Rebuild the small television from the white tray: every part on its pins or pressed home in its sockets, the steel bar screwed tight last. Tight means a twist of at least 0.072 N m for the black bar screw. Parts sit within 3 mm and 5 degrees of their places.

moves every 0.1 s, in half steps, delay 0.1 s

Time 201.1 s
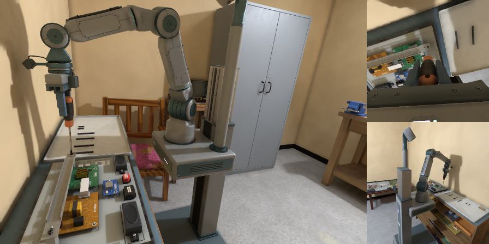C517 R407553414503600501485500599031e480471455

R500508502500548500500
R500510504502594500500
R500510504502614500500e512504482
R502510504502616498500e516504482
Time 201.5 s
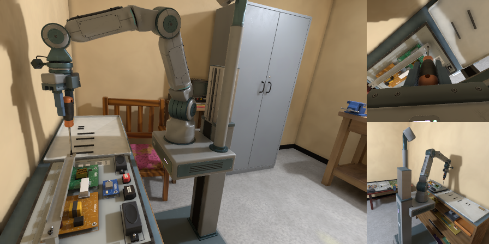C517 R407553414503600499527500596031e480471454

R504510504502618500500e518502484
R504510504500618500500e518502486
R506510502500618498500e518502484
R506510502502616498500e520504481
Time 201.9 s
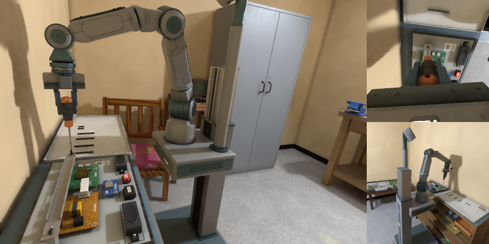C517 R407553415501600497594500534031e485471451

R506510500502616498500e519506477
R506510498502618498500e521508473
R506510498502618498500e521510469
R508512496500616498500e523514465
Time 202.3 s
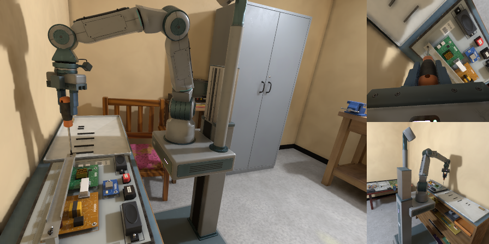C517 R409553415498600497588500453031e490472446

R506512496500616498500e523518459
R506512494502618498500e523524453
R504512492502618498500e521528447
R504512492500616498500e519534445
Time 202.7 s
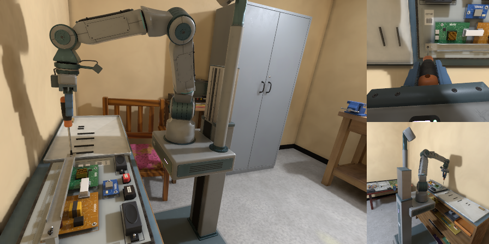C517 R409553414496600499524500403031e495476438

R502512492500616498500e514538442
R500512492500618498500e512544440
R500512492500618498500e508546442
R498512492500616498500e505550444
